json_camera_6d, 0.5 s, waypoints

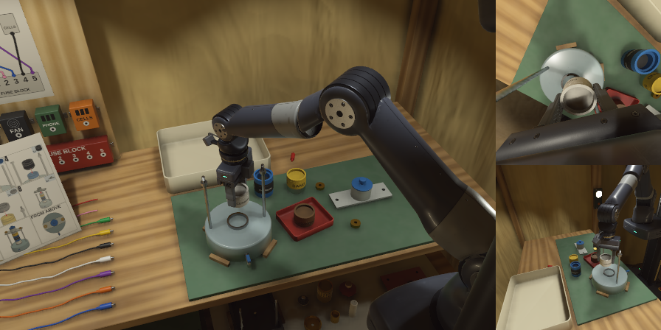R -27 74 1169, 5 76 64, 40 -60 69, 57. Base. Camera 1761, -5 -77 -64
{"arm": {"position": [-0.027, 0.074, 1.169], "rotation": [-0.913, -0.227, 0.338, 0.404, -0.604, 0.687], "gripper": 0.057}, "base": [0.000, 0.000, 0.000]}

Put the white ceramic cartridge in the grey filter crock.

{"arm": {"position": [-0.031, 0.105, 1.170], "rotation": [-0.915, -0.226, 0.335, 0.402, -0.604, 0.689], "gripper": 0.049}, "base": [0.000, 0.000, 0.000]}
